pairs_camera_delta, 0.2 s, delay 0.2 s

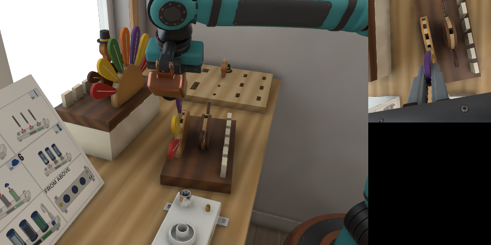R -14 -78 761, 4 61 79, 99 10 -13, 7. Base. Camera 554, 3 -86 -51

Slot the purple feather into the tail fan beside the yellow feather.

position x=+1 y=-1 z=+2 grip=-7
